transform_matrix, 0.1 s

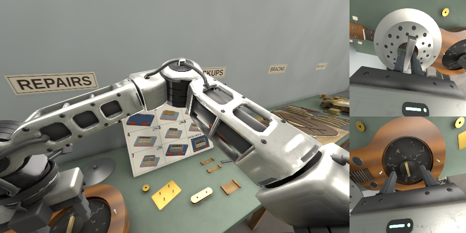R 346 83 124, 0 0 -100, -12 -99 0, 63. L 377 316 171, 0 0 -100, -12 -99 0, 17. Base. Camera 117 -49 440, 75 -48 -45, -54 -84 0
right matrix: 0.992 -0.124 0.002 0.346 -0.124 -0.992 0.000 0.083 0.002 0.000 -1.000 0.124; gripper: 0.063
left matrix: 0.992 -0.124 0.002 0.377 -0.124 -0.992 0.000 0.316 0.002 -0.001 -1.000 0.171; gripper: 0.017
base: 0.000 0.000 0.000

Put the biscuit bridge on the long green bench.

right matrix: 0.992 -0.128 0.002 0.346 -0.128 -0.992 0.000 0.083 0.002 0.000 -1.000 0.111
left matrix: 0.992 -0.124 0.002 0.377 -0.124 -0.992 0.000 0.316 0.002 -0.001 -1.000 0.172; gripper: 0.000
